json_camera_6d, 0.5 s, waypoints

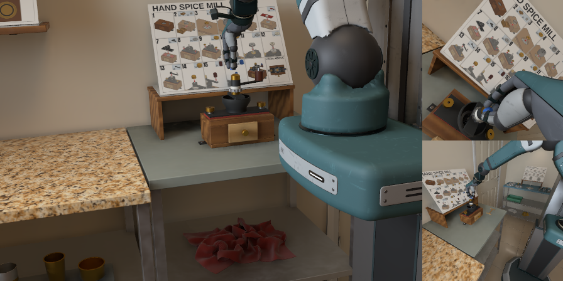R 58 -215 1460, 4 96 28, -21 -26 94, 7, tips 15 36 124, 22 57 125, 4 58 126. Base. Camera 1273, -5 -96 -28
{"arm": {"position": [0.058, -0.215, 1.460], "rotation": [-0.977, 0.096, -0.189, -0.208, -0.262, 0.942], "gripper": 0.007, "thumb": [0.015, 0.036, 0.124], "index": [0.022, 0.057, 0.125], "middle": [0.004, 0.058, 0.126]}, "base": [0.000, 0.000, 0.000]}

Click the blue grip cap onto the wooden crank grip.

{"arm": {"position": [0.127, -0.248, 1.522], "rotation": [-0.994, 0.072, -0.081, -0.097, -0.275, 0.957], "gripper": 0.000, "thumb": [0.017, 0.052, 0.118], "index": [0.020, 0.046, 0.121], "middle": [0.005, 0.052, 0.123]}, "base": [0.000, 0.000, 0.000]}
